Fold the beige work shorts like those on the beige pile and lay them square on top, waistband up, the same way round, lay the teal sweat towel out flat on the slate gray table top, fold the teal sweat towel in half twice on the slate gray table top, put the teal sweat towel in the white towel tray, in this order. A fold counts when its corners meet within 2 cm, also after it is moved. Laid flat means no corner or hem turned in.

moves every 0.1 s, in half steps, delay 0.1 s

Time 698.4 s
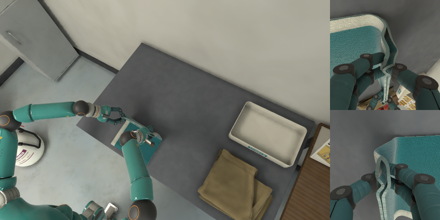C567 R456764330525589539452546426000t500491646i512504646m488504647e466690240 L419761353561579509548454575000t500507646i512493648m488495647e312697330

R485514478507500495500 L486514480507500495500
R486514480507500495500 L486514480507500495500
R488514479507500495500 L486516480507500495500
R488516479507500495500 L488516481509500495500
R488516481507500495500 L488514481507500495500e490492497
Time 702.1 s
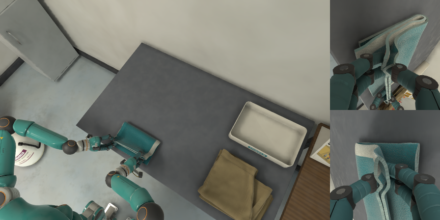C567 R443783306538572558461570440000t500491646i512504646m488504647e470697238 L404782326573564526539431561000t500507646i512493648m488495647e295715332

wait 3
R500500500
hold
Rt500527483i500481488m500478487 Lt500473483i500523487m500521488
R502498502t500511492i500496495m500494494 L500498502t500490493i500508494m500506495
R502496504t500492499i500513500m500513499 L502496502t500511499i500490498m500488499
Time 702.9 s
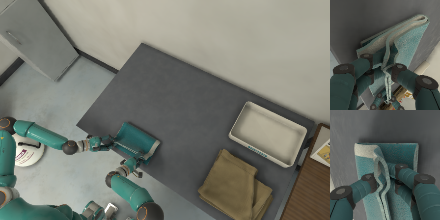C567 R443783306538572558461570440000t500491645i512505646m488505647e470697238 L404782326573564526539431561000t500507645i512492647m488494647e295716331

R502494504t500484500i500519501m500519500 L502496504t500518500i500484499m500482499
R502494504t500482501i500520501m500520500 L502494504t500520501i500483500m500482500
R502494504t500488501i500513500 L503494506
R502496504t500496500i500505500m500505500 L503494506t500505500i500495500m500495500
R503496506 L502494504t500499500i500499500
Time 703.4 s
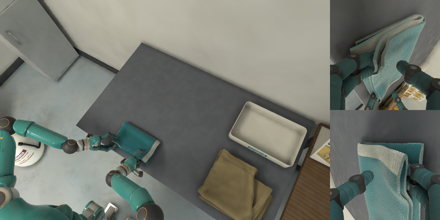C567 R443781307538572558461570440034t500474645i512525646m488525646e470696237 L404781328573564526539431561035t500527645i512475646m488475646e295715331

R503494506t500501500i500499500 L504494504t500498500i500501500m500501500
R502494504i500499500m500499500 L504496504
R502498502 L502498502
R502498502 L500498502
hold
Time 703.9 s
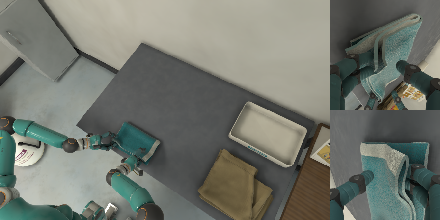C567 R444780308538572558461570440032t500475645i512525646m488525646e470695237 L405780328573564526539431561033t500525645i512476646m488476646e295714331

hold
hold
R504500498 L498500502
R505500495 L494500503
R509500493 L492500503
R511500491 L490500503
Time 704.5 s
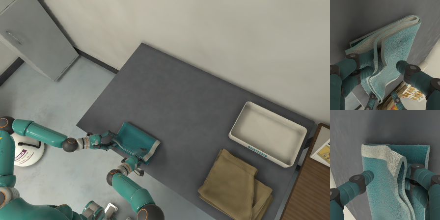C567 R445780307538572558461570440032t500475645i512524646m488525646e471695236 L404780329573564526539431561032t500525645i512476646m488476646e294714331

R515502490 L489500505
R515502488 L489500505
R516500486 L487500506
R516500486 L487500508
R517500488 L487500508
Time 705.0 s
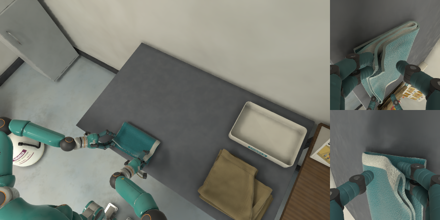C567 R449780304538572558461570440032t500475645i512524646m488525646e474695232 L401780330573564526539431561032t500525645i512476646m488476646e291713331

R517500488 L487500506
R515500486 L487500506e487492495
R514500484 L487500506e487492495
R516500484 L485500506e487492495
R518502482 L484502504
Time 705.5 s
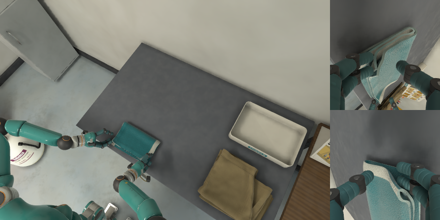C567 R454780300538572558461570440032t500475645i512524646m488525646e477695226 L397780332572564526539431561032t500525645i512476646m488476646e287712329

R518498484 L487498506
R518498484 L485498506
R516502484 L484502504
R513500486 L488500503
R511500489 L492500503e483510496
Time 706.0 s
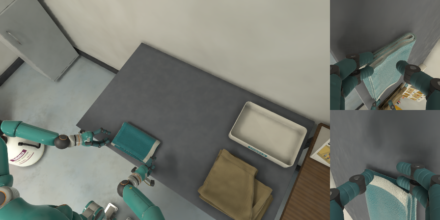C567 R458780296538572558461570440032t500475645i512524646m488525646e480695221 L393780333573564526539431561032t500525645i512476646m488476646e283711328

R507500493 L494500503e490508497
Le494504499
hold
hold
hold
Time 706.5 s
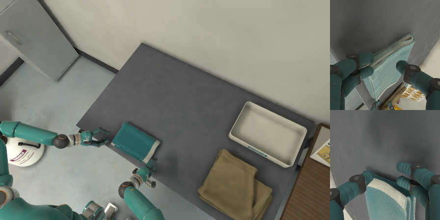C567 R459780295538572558461570440032t500475645i512524646m488525646e481694219 L392780334573564526539431561032t500525645i512476646m488476646e281712327

R498500496 L496500498
R493500491498500500500 L489500495496500502500
R490500487 L485502494494500503500
R488502485498500502500 L485502494494500503500
R486502484 L483502494496500504500
R486502484 L481502492496500504500
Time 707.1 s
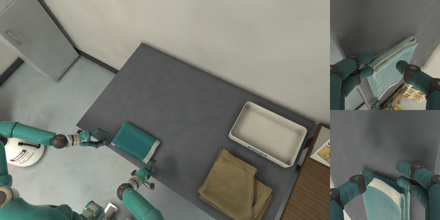C567 R457781292537573557460568439032t500475645i512524646m488525646e481694219 L389780332571566524540434563032t500525645i512476646m488476646e279710326

R486502484498500500500 L481502492494500503500
R488502483 L483502494494500503500
R488500487 L487502493496500502500
R493502491498500502500 L491502495496500502500
hold
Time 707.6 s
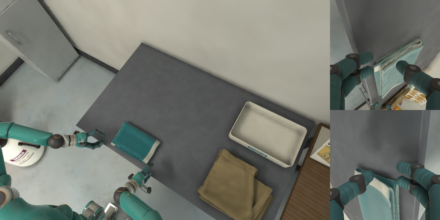C567 R453781288537574557460568438032t500475645i512524646m488525646e481695219 L385781330569569521542437566032t500525645i512476646m488476646e276709324

L498500500
hold
hold
R496500500498500500500t500495500i500505500m500505500 L504500496501496506500t500505500i500496500m500496500
R492500499496500502500t500486500i500513500m500513500 L507500491504492514500t500513500i500487500m500487500
R492500499494500503500t500479500i500521500m500521500e493486507 L509498489506490515500t500521500i500479500m500479500e538492514
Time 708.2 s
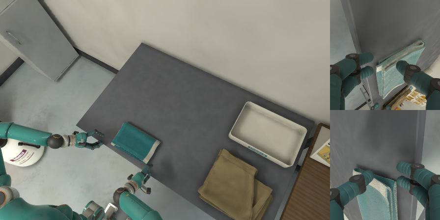C567 R453781287536575556459567438034t500474645i512525646m488525646e481694219 L384781330568570522543439567034t500526645i512475646m488475646e277708325

R490500499494500503500t500481500i500520500m500519500 L509498487506490515500t500520500i500480500m500480500
R486500500495500505500i500513500m500513500 L510500485506490515500
R486500500495500505500t500494500 L512500482504488514500
R486502500494500503500 L512500482504488514500
R484500500496500502500 L512500482506490515500
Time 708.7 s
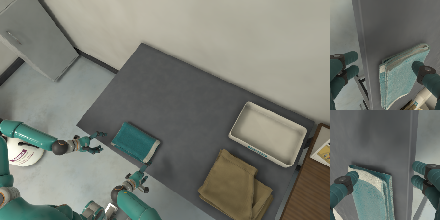C567 R450781287534579552457562434078t500452645i512547647m488547647e479692221 L387781326554578531544442568078t500548645i512453647m488453647e288708329

R484500500496500502500 L514500482506490515500
R484500502494500503500 L514500482504490516500
R486500502495500505500 L514500482504490516500
R486500502496500504500 L516500484506490513500
R486502502496500502500 L516502486506488513500e567492502
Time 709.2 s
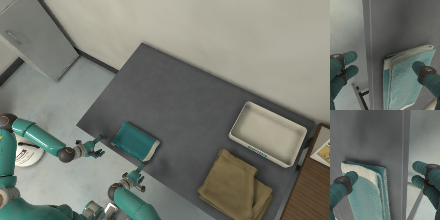C567 R445781287531582548455558432079t500451645i512547647m488548647e477691224 L390781322539583540546445570080t500549645i512452646m488452646e304707332

R486504504494500503500 L515502490504490514500
R489504507494500503500 L515504492501494510500
R489506509496500502500 L517508492498498504500
R487510512496500502500 L517510492498500502500
R489514509496500504500 L515514492498500502500
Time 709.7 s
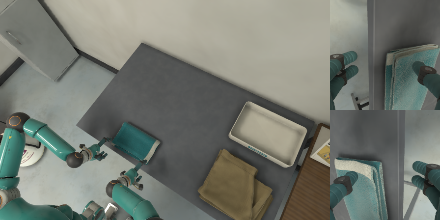C567 R441783289529585544454553429079t500451645i512547647m488548647e475691228 L394782319528585544546448572080t500549645i512452646m488452646e319707332

R493514509496500502500 L511516495496500502500
R495514507496500502500 L508514497
R496514502 L506514497
R500514500 L502516498
R502516500 L500516500
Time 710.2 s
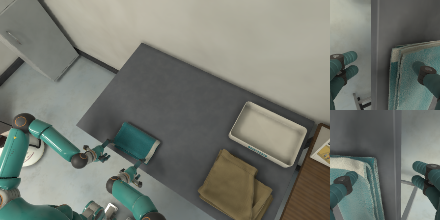C567 R440786290527587542452550428079t500451645i512547647m488548647e474693231 L397786317527586542547450573080t500549645i512452646m488452646e322710332

R500516500 L500516500
R500516500 L500516500
R500516500 L500514500
R500512500 L500510500
R500508500 L500508500
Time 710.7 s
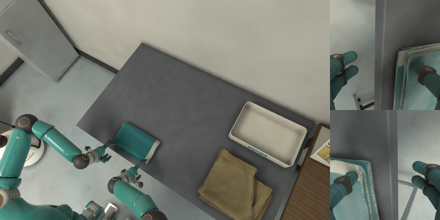C567 R440791290527587542452550428079t500451645i512547647m488548647e474696232 L397790317527586543547450573080t500549645i512452646m488452646e323713332

L500506500
hold
hold
R500504500 L500502500
L500504500
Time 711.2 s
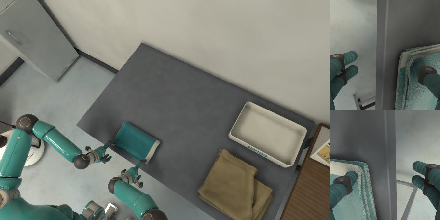C567 R440792290527586542452550428079t500451645i512547647m488548647e474697233 L397791317527586543547449573080t500549645i512452646m488452646e323714332

R500506500 L500506500
L500506500
R500504500 Lt500499500
hold
hold
hold
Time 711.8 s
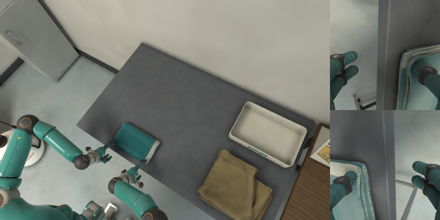C567 R440793290528586542453550428080t500450645i512547647m488548647e474698233 L397792317527586543547449572081t500550645i512452646m488452646e323714332

R502498500 L500498502e504490498
R502492502 L500494502t500498501
R500488502t500501501 L500488502
R500484502 L500484502
R500480502 L502480502
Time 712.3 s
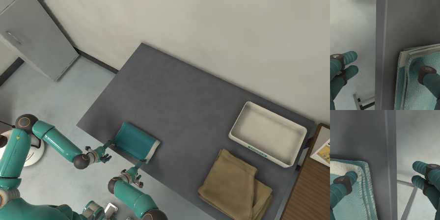C567 R440790290527587542452550428079t500451646i512547647m488548647e474696232 L397790318527586543547450573079t500548646i512452646m488452646e323712332

R500482502 L502482502
R500486504t500500499 L504484504t500501499
R499488510 L509488505
R500488516 L511490509
R498490520 L513490509
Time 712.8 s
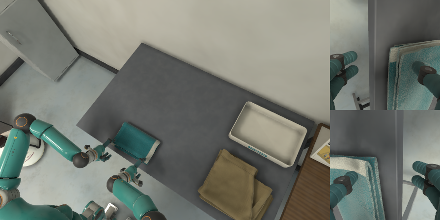C567 R440786293527587542452550428079t500451645i512547647m488548647e474693232 L399786319527586542547450573080t500549645i512452646m488452646e323710332

R498492520 L513492509
R500494514 L511494507
R501496508
hold
L500500500
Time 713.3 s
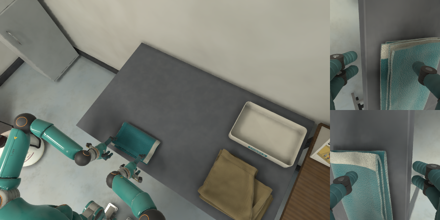C567 R440785296527586542452550428079t500451645i512547647m488548647e473693233 L401784320527586542547450573080t500549645i512452646m488452646e324709332

hold
Rt500496500i500504500m500504500 Lt500504500i500496500m500496500
R498502502t500492500i500508500m500508500e495494505 L504502500498500500500t500508500i500492500m500492500
R496504504498500500500 L508502499
R495504507 L512504499498500502500
R495504509498500502500 L514504496
R495506509 L514506496498500500500
R495506509498500502500 L512506497498500500500
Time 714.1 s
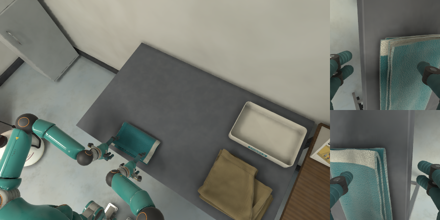C567 R439786297526587541452549427094t500443645i512555647m488555647e471692235 L403785320526587541547451573095t500557645i512445647m488445647e327710331

R495506509 L510508499498500502500
R495506507498498500500 L510508499
R496510504 L508510497498500500500e512500497
R498512502 L504510500
R500512502 L504512500
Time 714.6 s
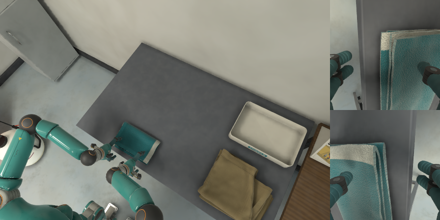C567 R437788299526588540452547426094t500443645i512555647m488555647e470693237 L406787319525588540548453574095t500557645i512445646m488445647e329711331

R500514502 L502514500
R498514500 L502514500
R498514500 L502514498
R498510500 L500512498
R498508500 L500508500
